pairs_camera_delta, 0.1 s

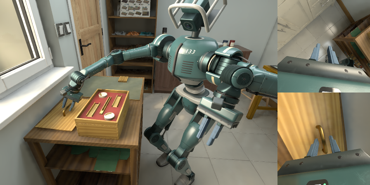R -432 90 926, -44 83 34, -89 -43 -12, 35. L 213 145 488, -29 91 28, -56 -40 73, 26. Base. Camera 578, 1 -87 -49

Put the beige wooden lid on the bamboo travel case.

R: position x=+0 y=+0 z=+0 grip=-35 | base forward=+0 left=+0 turn_left=+0.0
